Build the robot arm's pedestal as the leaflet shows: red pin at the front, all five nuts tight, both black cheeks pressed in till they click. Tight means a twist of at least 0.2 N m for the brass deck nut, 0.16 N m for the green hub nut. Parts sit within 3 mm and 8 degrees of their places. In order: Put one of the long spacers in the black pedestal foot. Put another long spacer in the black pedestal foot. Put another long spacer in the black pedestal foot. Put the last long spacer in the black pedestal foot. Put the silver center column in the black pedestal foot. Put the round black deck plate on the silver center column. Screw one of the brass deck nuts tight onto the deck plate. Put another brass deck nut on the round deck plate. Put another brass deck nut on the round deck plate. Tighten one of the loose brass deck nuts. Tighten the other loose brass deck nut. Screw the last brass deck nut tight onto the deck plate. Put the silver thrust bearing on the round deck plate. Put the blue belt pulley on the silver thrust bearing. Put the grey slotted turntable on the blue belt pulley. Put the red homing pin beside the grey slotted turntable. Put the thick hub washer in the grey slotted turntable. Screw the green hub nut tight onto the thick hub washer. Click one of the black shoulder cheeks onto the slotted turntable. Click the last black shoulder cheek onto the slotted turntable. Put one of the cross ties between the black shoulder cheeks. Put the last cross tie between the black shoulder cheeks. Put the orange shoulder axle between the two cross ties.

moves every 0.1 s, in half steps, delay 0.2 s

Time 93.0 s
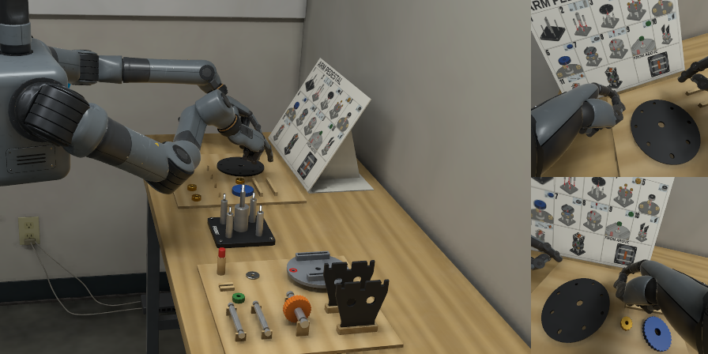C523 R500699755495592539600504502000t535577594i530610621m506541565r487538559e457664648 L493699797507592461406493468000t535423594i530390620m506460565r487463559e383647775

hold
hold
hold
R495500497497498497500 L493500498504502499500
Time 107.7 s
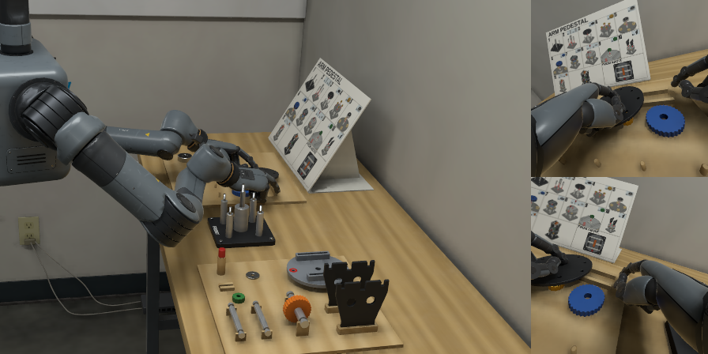C523 R507713720513589544596477517000t535577594i530610620m506541565r487538559e463673605 L493711750540589480422522442000t535423594i530390621m506460565r487463559e364684754

hold
L500502500
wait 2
R500486497e509488495 L498500501503502503500i500502501
R505468493498500501500 L498498504504504505500
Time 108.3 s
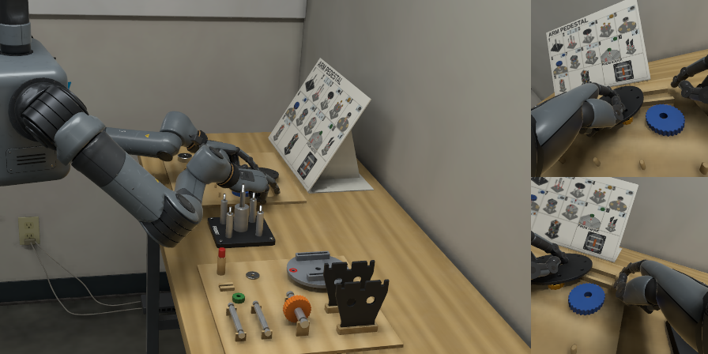C523 R506713719514589544596477517000t535577594i530610620m506541565r487538559e463674605 L493712750541589480422522442000t535423594i530389620m506460565r487463559e364684754

R513450494497500505500 L497496505505508506500
R522442498494500512500 L495496507509508508500
R532450505491502518500 L496494508509508508500
R539462513488504520500 L496494508509510508500
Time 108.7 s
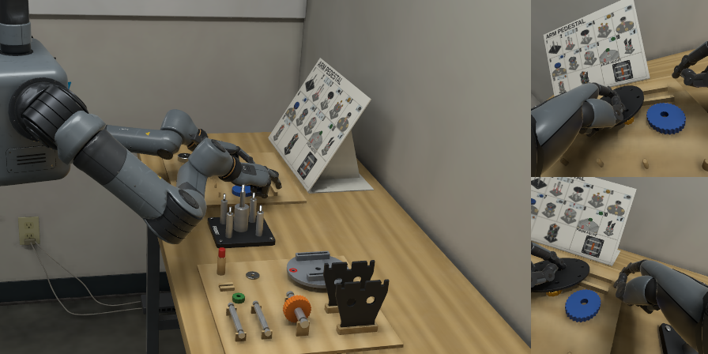C523 R508705718511590542596480517000t535577594i530610620m506541565r487538559e467669604 L492711751537591482419522446000t535423594i530390621m506460565r487463559e364682757

R539472517488504523500 L496494508508508507500i500501500
R538474518489504522500 L497496505505506503500i500500499
R529480513491504515500 L497500503i500499499
R518486506495502509500e512476521 L497506500501500502500
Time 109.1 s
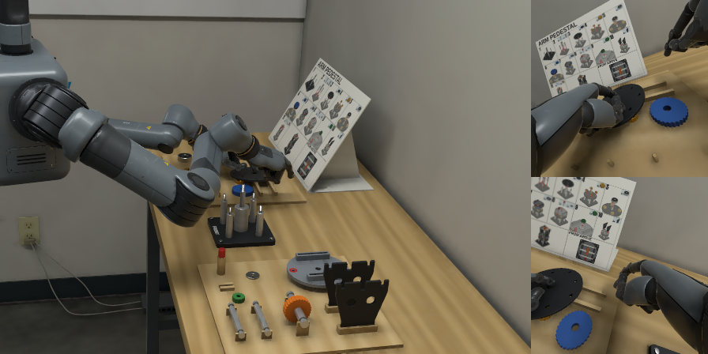C523 R516698721497594535599497515000t535577594i530610620m506541565r487538559e471661613 L491710753531594486415521452000t535423594i529391621m506460565r487463559e365679760

R507494502 L497508500i500499500
R503496500498500501500 L502506499
R500500500 L503504497
L502502496
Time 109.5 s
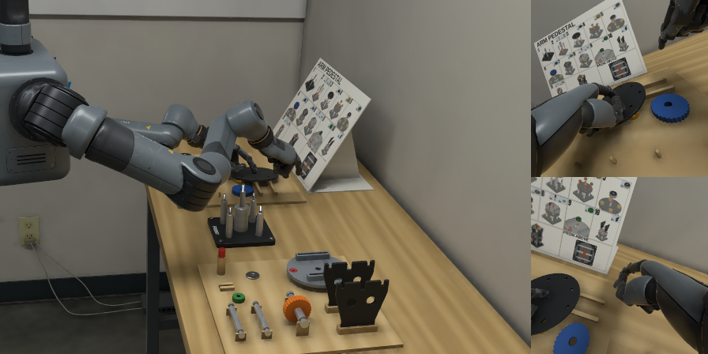C523 R519695722492594532599504514000t535577594i530610620m506541565r487538559e473658616 L491711754531594487415521452000t535423594i530390620m506460565r487463559e365679760

L504500489
L507498484
L511498478
L514496476i500502501
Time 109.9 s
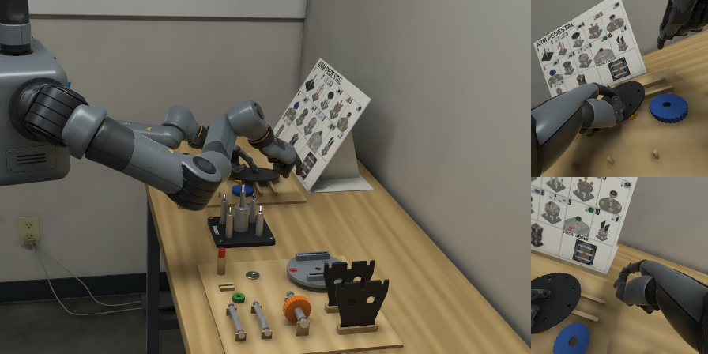C523 R519695722492594532599504514000t535577594i530610620m506541565r487538559e473658616 L491711752531594487415521452000t535423594i530389620m506460565r487463559e366680759

L513498474500498500500
L513500474
L513500471500498500500
L511500473500496500500
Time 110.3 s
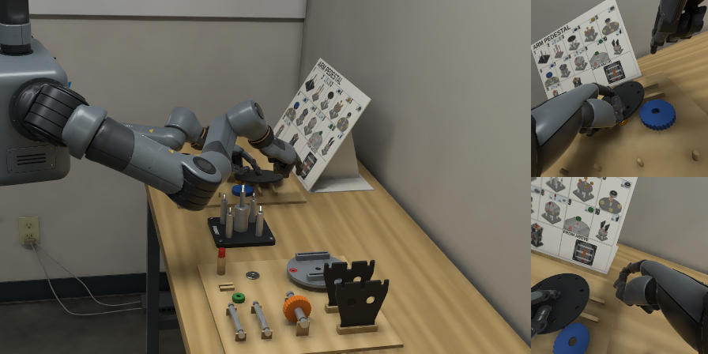C523 R519695722492594532599504514000t535577594i530610620m506541565r487538559e473658616 L494711747531594487415521451000t535423594i530389620m506460565r487463559e369681756

L513500474498496501500
L513500474498496501500i500502501e519504492
L513502474
L511502476500498500500i500502501
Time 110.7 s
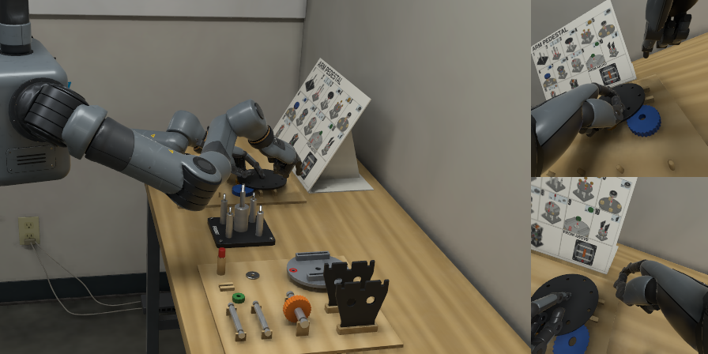C523 R519695722492594532599504514000t535577594i530610620m506541565r487538559e473658616 L497711741531594487417521449000t535423594i530390621m506460565r487463559e373683753

L510502481500496500500
L509502485
L504502489i500502500
L502502493
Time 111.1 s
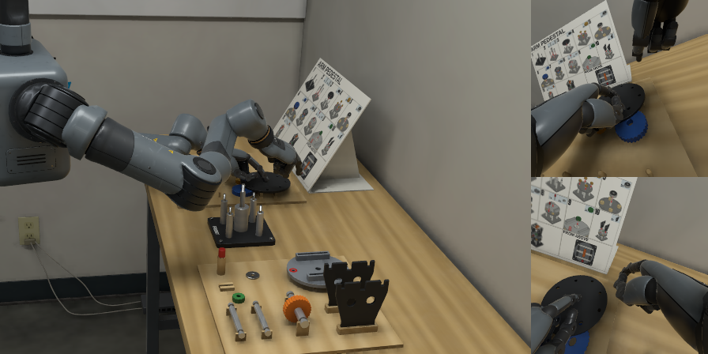C523 R519695722492594532599504514000t535577594i530610620m506541565r487538559e473658616 L499711737532594488418521447000t535423594i530389621m506460565r487463559e375684751

hold
Li500503501
hold
hold
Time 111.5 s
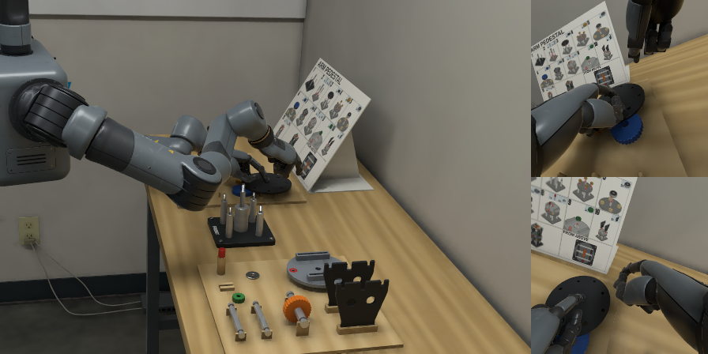C523 R519695722492594532599504514000t535577594i530610620m506541565r487538559e473658616 L499711735532594488418522447000t535423594i530389620m506460565r487463559e376685750

L500492500
L503484503500500503500
L507474512498504504500i500502501
L511470527495508507500i500499500
L518470545492514509500
L525472559489518512500i500498499
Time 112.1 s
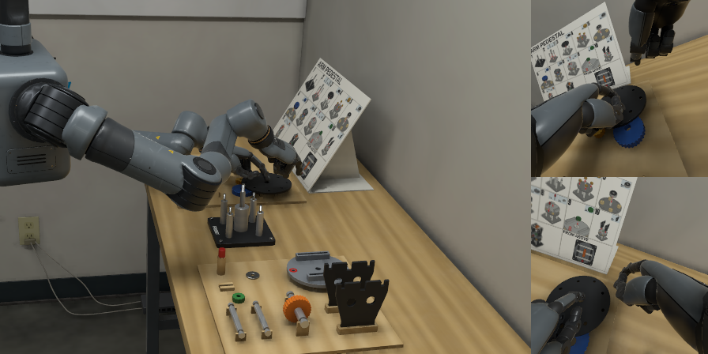C523 R519695722492594532599504514000t535577594i530610620m506541565r487538559e473658616 L500707737530595487416519448000t535423594i529392621m506460565r487463559e378682753

L532470572486522514500
L533468576484526515500
L530468568486524514500
L524472555489518512500
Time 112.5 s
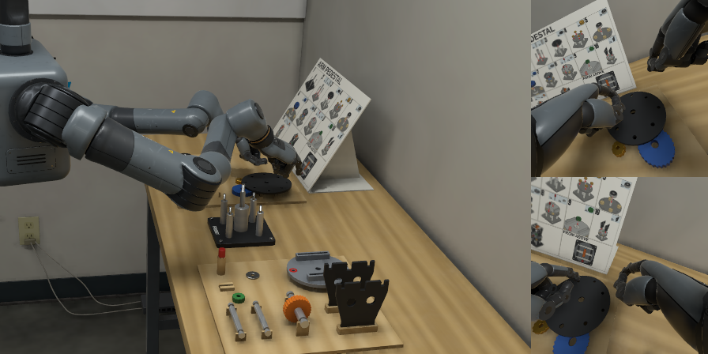C523 R519695722492594532599504514000t535577594i530610620m506541565r487538559e473658616 L506701750518595475409507460000t535423594i530390620m506460565r487463559e386670761

L515482537492512509500
L509488521495506504500
L505494509498502501500
hold
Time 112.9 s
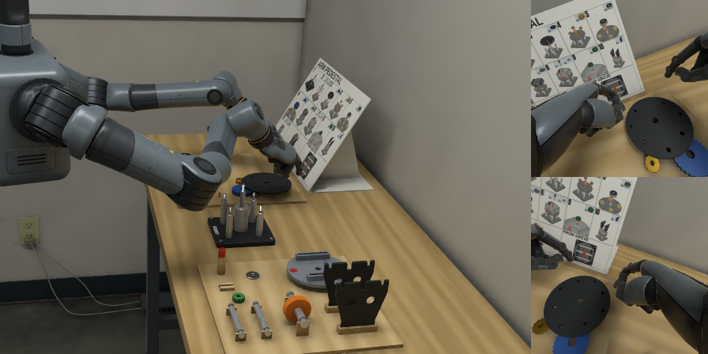C523 R519695722492594532599504514000t535577594i530610620m506541565r487538559e473658616 L510696760506594466404496472000t535423594i530390620m506460565r487463559e394662763

hold
hold
Lt500507508i500501501m500500501
Lt497526523i500502502m500499503r500499501
Lt491563531i500504503m500499505r500499504
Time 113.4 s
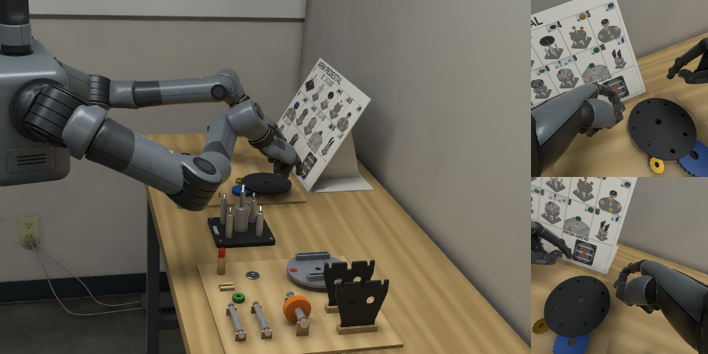C523 R519695722492594532599504514000t535577594i530610620m506541565r487538559e473658616 L511695761506594466404496472000t535423595i530390620m506460565r487463559e394662763

Lt487571523m500497508
Lt486560509i500503502m500498506r500499505
Lt489537498m500498505r500498504
Lt493520496
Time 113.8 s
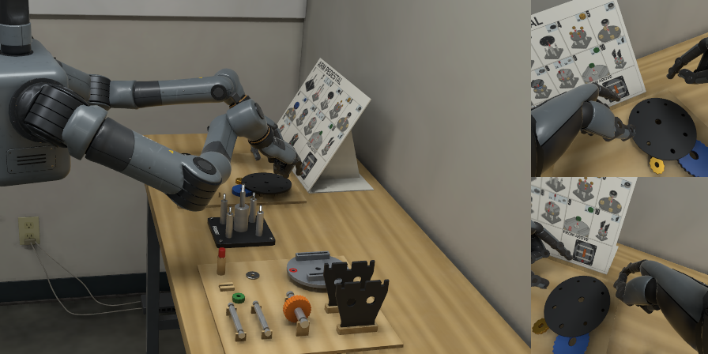C523 R519695722492594532599504514000t535577594i530610620m506541565r487538559e473658616 L511695761506594466404496472050t524492626i529393623m506458572r487462563e394662763

Lt496511497m500499502r500499502
hold
Rt500494508i500500501m500500501
Rt497473523i500498502m500500503r500500502
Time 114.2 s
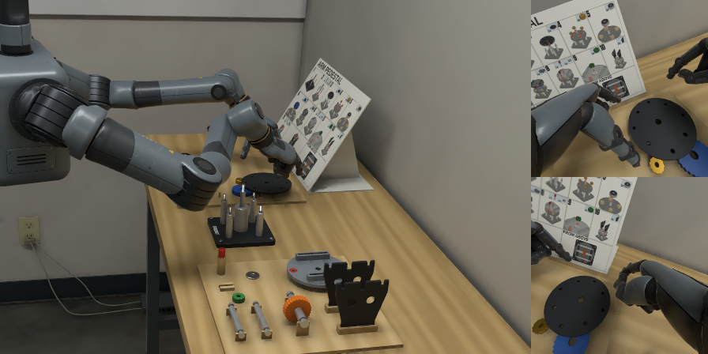C523 R519695722492594532599504514000t535577594i530610620m506541565r487538559e473658616 L511695761506594466404496472069t517512622i529396624m506456575r487460567e394662763

Rt490436531i499496503m500502507r500501504
Rt487425522m500501507r500502506
Rt486440508i500497502r500502506
Rt489463497m500502505
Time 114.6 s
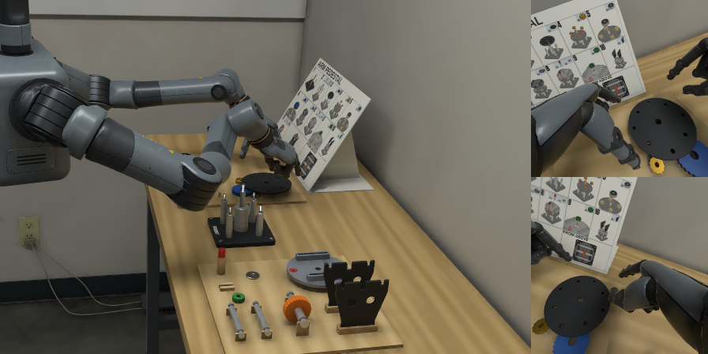C523 R519695722492594532599504514019t531540622i529608623m506541569r487539562e473658616 L511695761506594466404496472070t517513622i529396624m506456575r487460567e394662763

Rt493482496m500502503
hold
hold
R499504498500502500500t500508501i500496501 L498512501t500490502i500505501
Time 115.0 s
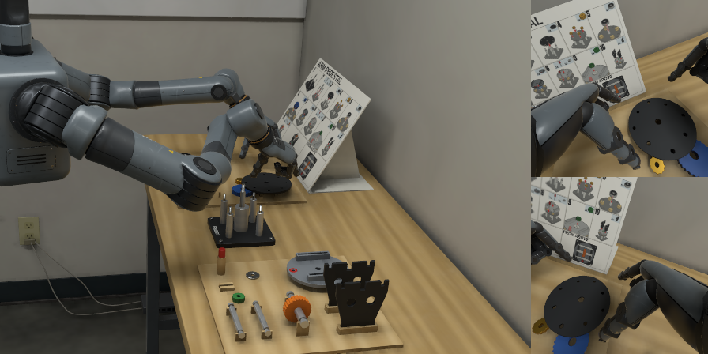C523 R519695722492594532599504514068t517489622i529604624m506543575r487540567e473658616 L511695761506594466404496472070t517513622i529396624m506456575r487460567e394662763

R496508498500504500500t500510502i499490501 L498524501500502500500t500484502i499510501
R495512497500506500500t500512501i499489500 L497530500t500484501i499511500
R495512497502506499500t499512500i499491499 L499526498t500489500i499508499
R495516497502506499500t499510500i499492499 L500516500t500490500i499507499
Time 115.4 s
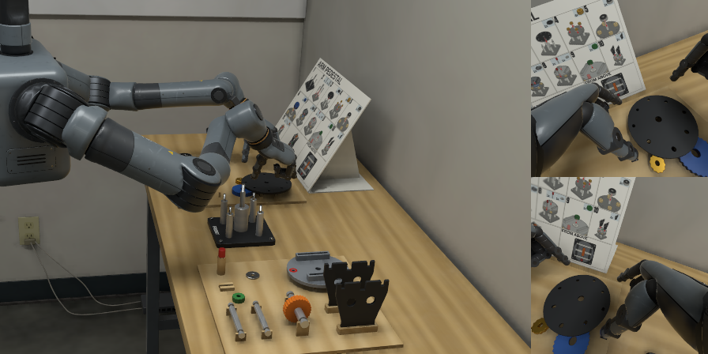C523 R519697722493594532599504511055t517497624i528594626m506543575r487540567e473659616 L510699761506594466404496473051t517499624i528406626m506456575r487460567e394663762

R496520498500506500500t500511500i499489500 Lt500493500i499511500
R497522497500506500500t501504500i500495500 Lt500493500i499511500
R499520498t501515499i499486499m500500498r500500498 Li500505500
R499512498t500502500i500497500m500501500r500500501 Li500503500
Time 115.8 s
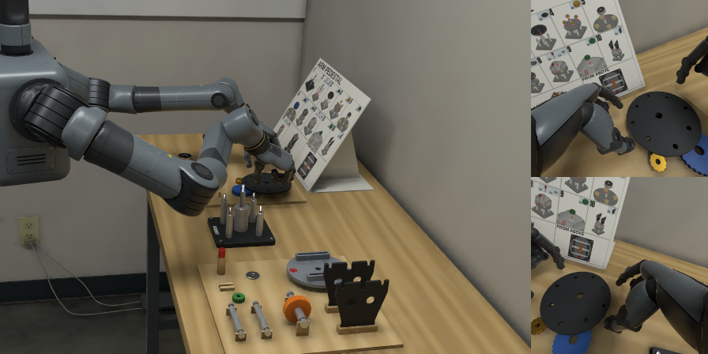C523 R518701721494594533600504507037t517510624i527583625m506543575r487540567e471662616 L510702761506594466404496473036t517489624i527418625m506456575r487460567e394664762

Rt500502500i500497500r500500501 Lt500499500i500503500
Rm500500501r500500501 Lt500494499i499509499m500500498r500499498
Ri500501500 Lt500502500i500501500m500499500r500499500
Lt500501500m500500501
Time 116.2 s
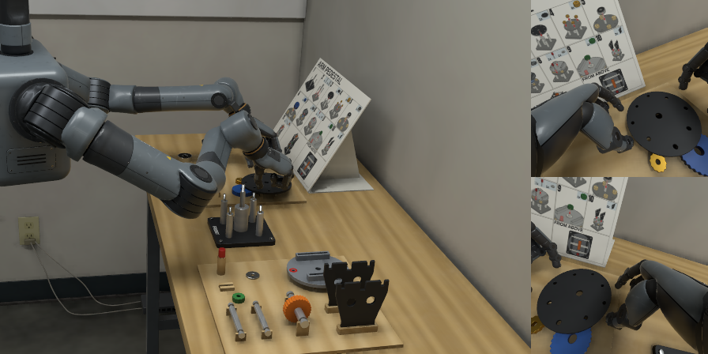C523 R518702721495594533600503507032t517513624i526579625m506544575r487540567e471662615 L510701761506594466404496473030t517486624i526423625m506456575r487460566e394664762

Lm500500501r500500501
hold
Li500499500
R500500500
R500506500 L500506500
R501514502 L498514501
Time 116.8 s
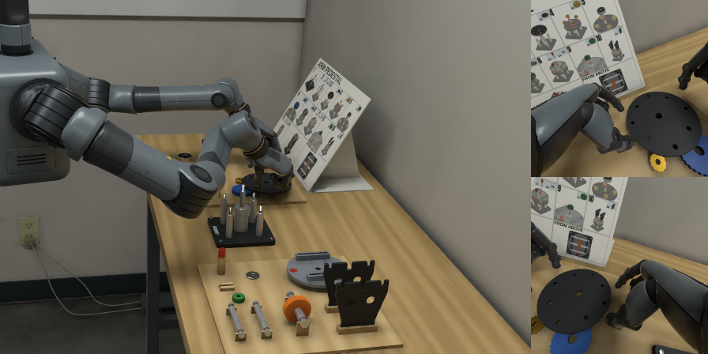C523 R518702721495594533600503507032t517513624i526579625m506544575r487540567e471662615 L510701761506594466404496473032t517487624i526421625m506456575r487459567e394664762

R501524502 L498522501
R501528502 L500526503
R500524500 L498522501
R500514500 L500514500
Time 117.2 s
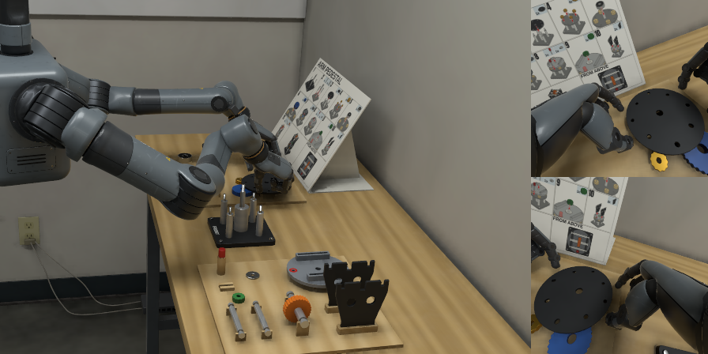C523 R518707721495594533600503507032t517513624i526579625m506544575r487540567e470664616 L510706761506594466404496473032t517487624i526421625m506456575r487459567e394665761

R500506503 L500504497
R498502507 L501500492
R498500510 L501500489
R496498511 L501500489
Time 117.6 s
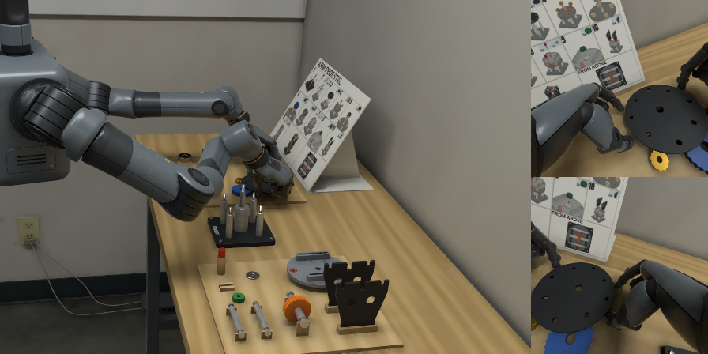C523 R518709722495594533600503507032t517513624i526579625m506544575r487540567e469665617 L510707761506594466404496473032t517487624i526421625m506456575r487459567e394665760

R498498510 L501500492
L501500492
Rt501501500
Rt502502500 Li500502500
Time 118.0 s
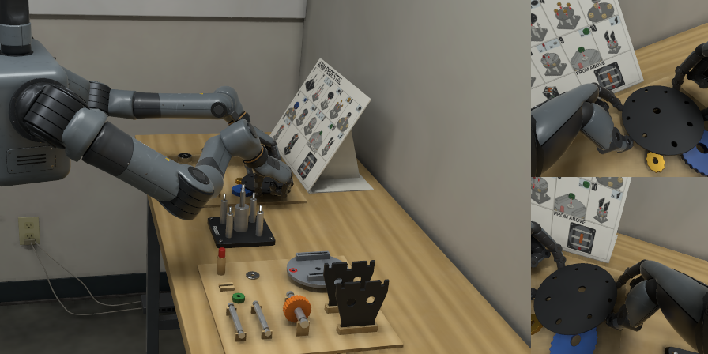C523 R518709723495594533600503506033t515512624i526579625m506544575r487540567e469665618 L511707760506594467404496472032t517487624i527420625m506456575r487459567e394666760

L502500493
hold
R497500505t503502500 Lt500499500
R498500507 L502500490500500500500i500502500
R496500508 L501500489
R498500510t503502500 L501500486499500498500
R496500511500498500500t504503500 L503502487499500498500t501499500i500503500
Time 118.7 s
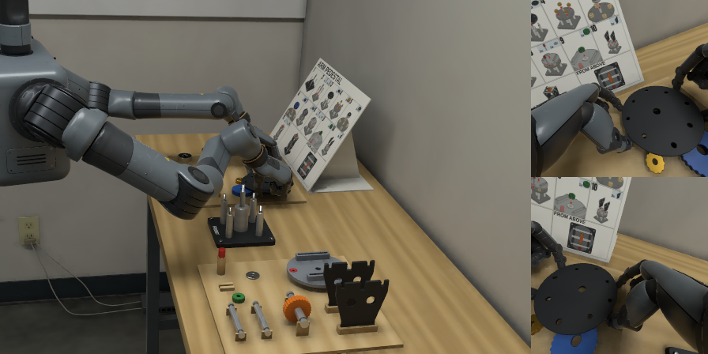C523 R518709723495594533600503506033t515513623i527579625m506544575r487540567e469665619 L511707760506594467404496471032t516487624i527420625m506456575r487459567e394666760

L503502487
Lt502499500
Rt505503500i500499500 Li500504500
hold
R496496508 L503498487t503499500
R495486509t506504501e505490503 L503488487
R495470509 L503472487
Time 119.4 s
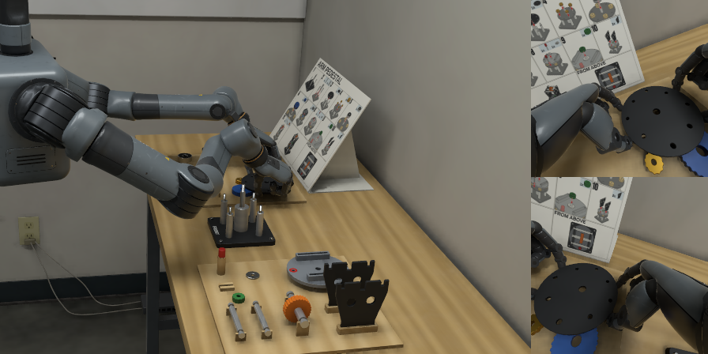C523 R518709724495595532600503506033t515513623i527580625m506544575r487540567e469664619 L511707760507594467405497470032t516487623i527420625m506456575r487459567e394666760

R495446509i500498501 L503448487t503499500
R495426509t506504500 L501428486i500505499e504474515
R496416508 L501420486t504499500e505470516
R495414509i500498500 L503418487e509472514
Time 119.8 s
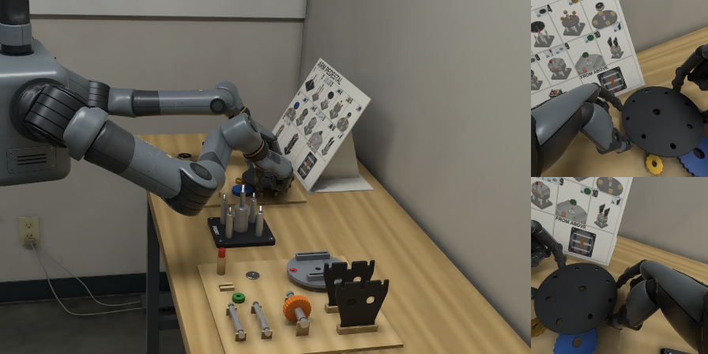C523 R518702724495595532600503506032t516513624i527580625m506544575r487540567e471661619 L511700760507594467405497470032t516487623i527420625m506456575r487459567e394663762

R493416508t507504500 L501420486e510474512
R495418504i500498499 L502420483
R492424493i500497499 L499428470497502500500
R489434480500498500500 L494436458497500500500t504498501
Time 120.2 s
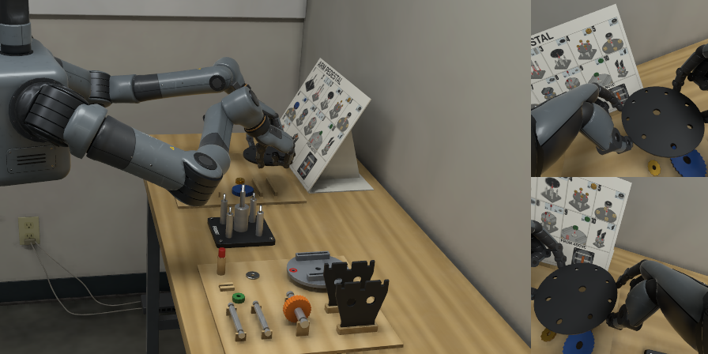C523 R518685723495595532600503506032t516513624i527580626m506544575r487540567e474655619 L510683759507594467405497470032t516487623i526421624m506456575r487459567e395657765

R488458463500496500500e509486464 L491458441500500500500i500505501
R487478452501494502500t508504500 L488478428500500500500
R484492439 L484494417497498500500t504497500
R482496430503494500500 L482498409497498500500
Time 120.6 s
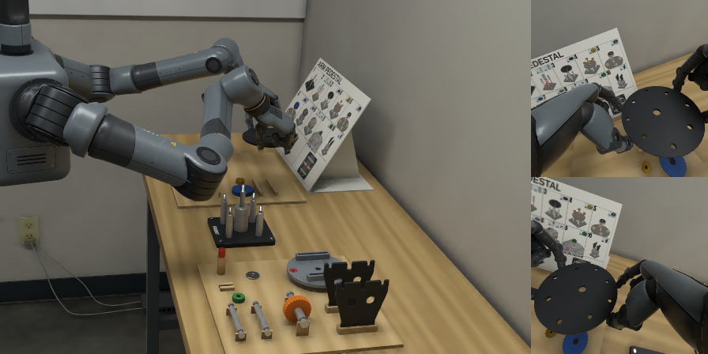C523 R516674716495595531600503508032t516513624i527580625m506544575r487540567e476652611 L508672752507594468405497469032t516487624i526421625m506456575r487459567e395656766

R479498427 L480498403499498498500
R481496425501494502500t507504499 L479496401499498498500t505497500i500505499
R481496425501494502500i500497500e483494421 L479498401497496500500
R482498427500494500500e478490420 L480498403
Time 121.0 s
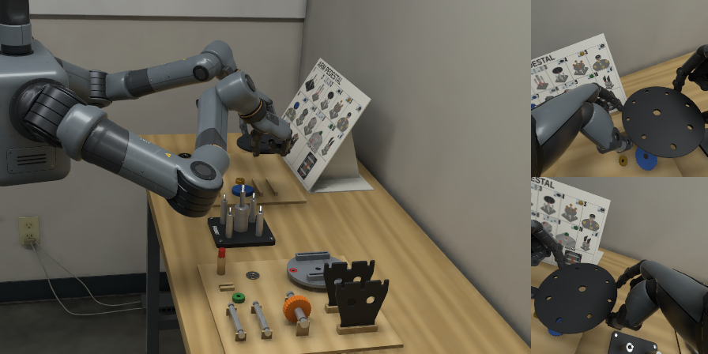C523 R513674700493595532599503511032t517513624i527580625m506544575r487540567e473654594 L504672736509594468406497465032t516487624i526420626m506456575r487459567e394661764

R479498427500494500500e474488421 L480498403498498501500
R479498427501494502500 L479500404498498501500
R481498425501494502500i500496500 L479498401499498498500
R482498427501494502500t507505501 L479498404499498498500t506497500
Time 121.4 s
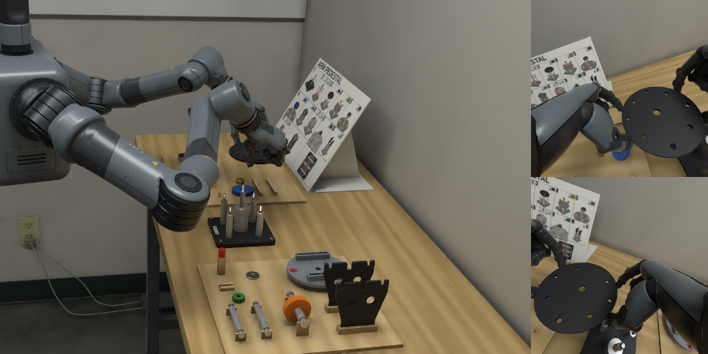C523 R509673683492595531599503515032t517513623i527580625m506544575r487540567e467652576 L499672718509594468408496462032t516487624i526421625m506456575r487459567e396664760

R481498435 L482498411497498500500e524506475
R481502445501496502500 L484502420497498500500
R484514459 L487512436
R487524472501496502500 L490524449497500500500i499506499
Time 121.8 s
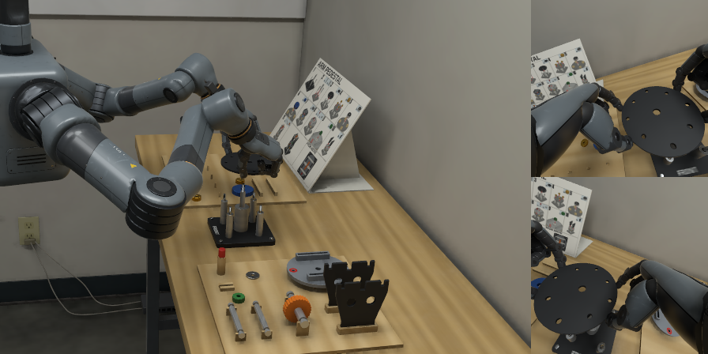C523 R506673666491595531598503518032t517513624i526579625m506544575r487540567e457646560 L495673701511594469409496459032t516487624i527421625m506456575r487459567e400666755

R491524486 L494526464
R493518498 L497520477
R494508505502500499500 L500510484
R493502508 L500504487
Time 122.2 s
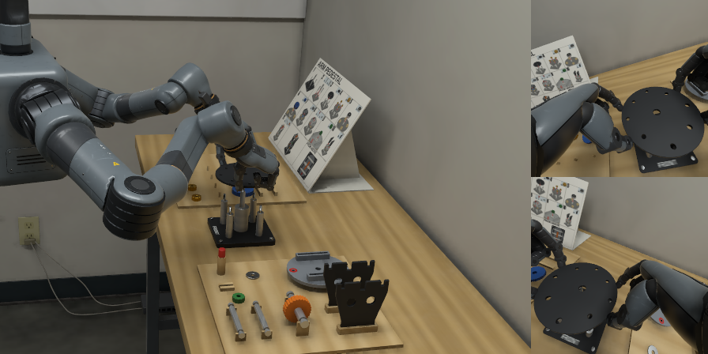C523 R505678660490595530598504520032t516513624i526579625m506544575r487540567e452645555 L493677694511594469410496457032t516487624i526421625m506456575r487459567e400668753

Lt506496500
hold
hold
R495504509t508505499 L498506488
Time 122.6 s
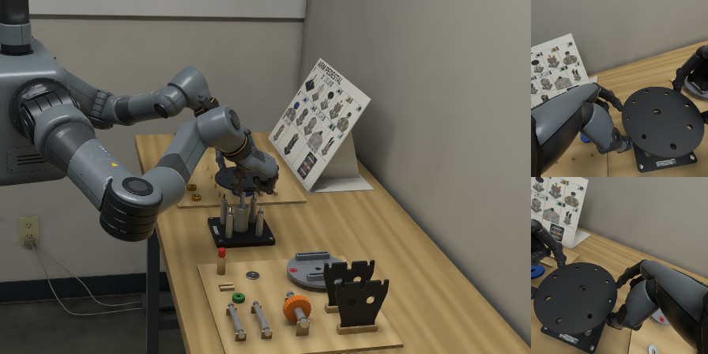C523 R504679659490595530598504520032t516513624i526579625m506544575r487540567e452645555 L493678694511594468410496458032t516487624i526421625m506456575r487459567e400669752

R493510511498498501500 L498514488497500500500
R493518511 L498522488t506496500i499506500
R495522509t508505500i500496499 L501526489496502498500
R495524509 L501526489
R495524509 L500526487
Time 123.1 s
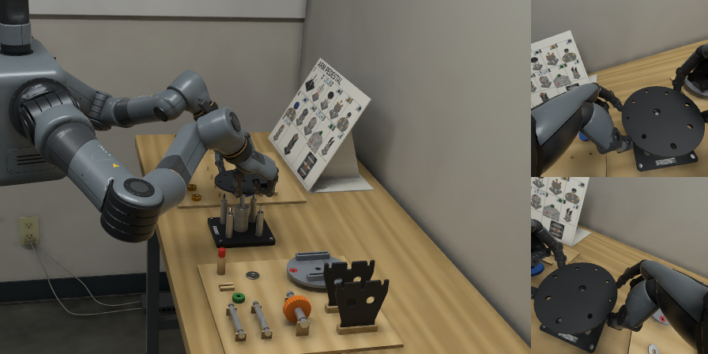C523 R504682659490595529598504521032t517513623i527579625m506544575r487540567e452646555 L492682694511594468410496457032t517487624i527421625m506456575r487459567e398671752

R495524509e501510504 L500524487
R495522509 L500522487
R495516509 L500516487
R493510511t508506500 L500510487
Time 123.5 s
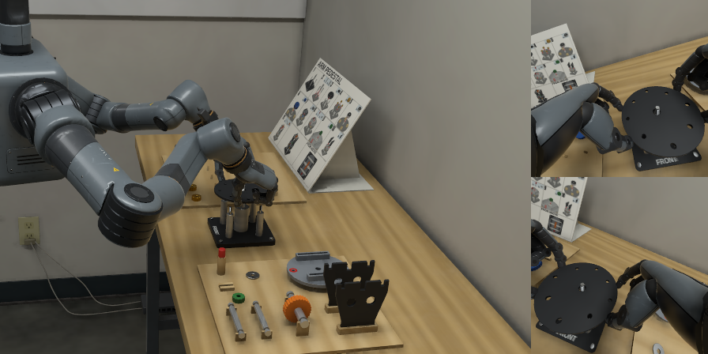C523 R504688659490595529598504521032t517513623i526579624m506544575r487540567e451648555 L493688694511594467410496457032t517487624i527421625m506456575r487459567e396673752

L500504487
R495500509i500496500
Ri500496501
hold
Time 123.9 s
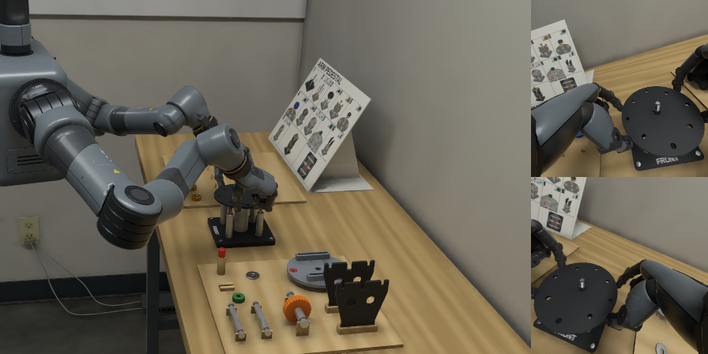C523 R504690659490595529598504521032t517513623i526579624m506544575r487540567e451649555 L492690694511594467410496457032t517487624i527421625m506456575r487459567e395673752

Li499507500
Rt509506501 Lt506495500
hold
L501500489
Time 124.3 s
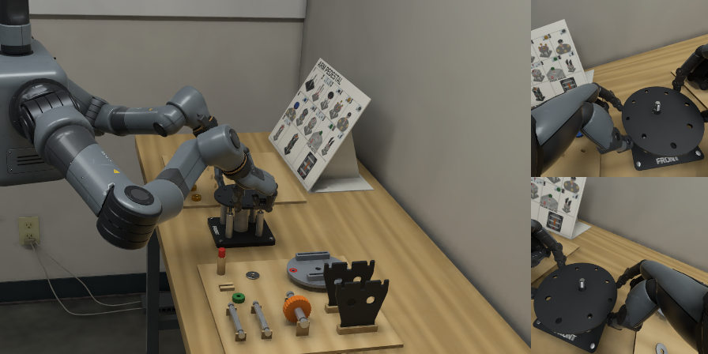C523 R505690659490595529598504521032t517513624i526579626m506544575r487540567e451649555 L492690694511594467410496457032t517487624i526420625m506456575r487459567e395673752

R493500511
R493504511503502500500i500495499 L500504487i499507499
R493508511 L501508486500502500500
R493512511t509506499 L503512487
R493514511 L500512487
